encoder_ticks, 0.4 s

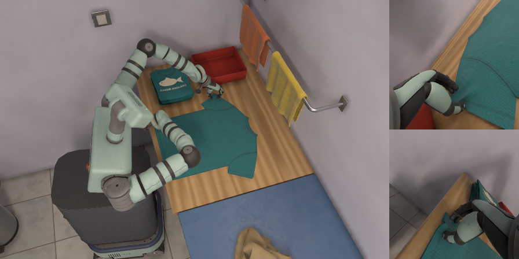R joints 117 6 -86 102 -122 50 -157, 268 243 813, 0 0 -100, -9 100 0, 28, tips 13 21 104, 18 60 105, 4 62 105. L joints -44 134 33 94 100 -22 42, 589 405 813, 0 0 -100, -100 3 0, 28, tips 13 -20 104, 18 -60 104, 4 -62 104. Torso joints 121. Base. Camera 344 -817 2265, 6 57 -82, 99 -11 0
3384,2116,1072,3208,660,2617,261,28,13,21,104,18,60,105,4,62,105,1552,3576,2420,3116,3190,1795,2528,28,13,-20,104,18,-60,104,4,-62,104,121,0,0,2048

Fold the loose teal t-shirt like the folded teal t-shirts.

3382,2122,1070,3216,654,2616,266,0,15,46,97,17,41,100,4,49,102,1556,3577,2417,3119,3184,1795,2535,0,15,-49,95,17,-39,98,4,-48,101,121,0,0,2048
